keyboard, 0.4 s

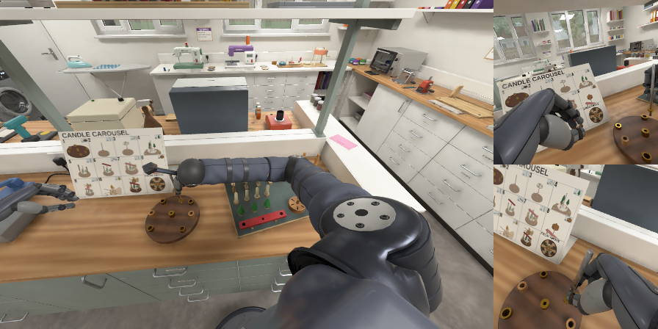R -251 489 382, -38 92 -12, -20 4 98, 0, tips 15 37 124, 16 55 126, 6 44 64, -10 41 58, -22 42 52. L -534 427 292, 53 78 34, 0 40 -92, 5, tips 15 -37 125, 21 -57 126, 4 -57 126, -12 -57 122, -28 -60 109. Base. Head -41 43. Camera 639, 0 68 73, 100 0 0

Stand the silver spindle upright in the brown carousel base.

R> a41 f18 s20
